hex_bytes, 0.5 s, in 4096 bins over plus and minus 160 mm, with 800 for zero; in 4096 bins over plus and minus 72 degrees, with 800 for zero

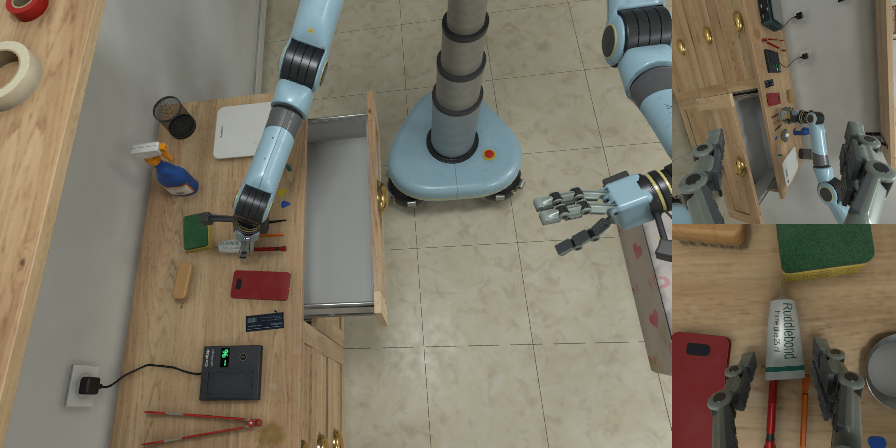R -421 1049 379, -43 90 -3, -5 1 100, 57. L 214 748 256, -91 36 -22, -40 -89 21, 104. Camera 1878, -16 92 36, 99 17 0

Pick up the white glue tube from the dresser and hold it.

7FC80789880080080073D800800800800800800000
